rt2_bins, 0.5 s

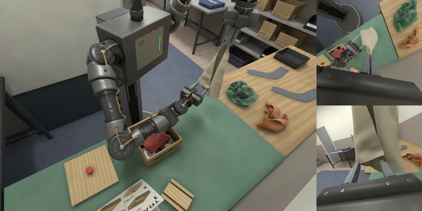R 437 72 1069, 8 100 0, 100 -8 1, 54. L 479 97 1328, 0 0 -100, 88 47 0, 2. Base. Camera 613 -568 1639, -37 52 -77, 79 62 4

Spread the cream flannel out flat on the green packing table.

0 128 128 128 128 128 128 129 128 128 128 128 128 128 255 128 128 128
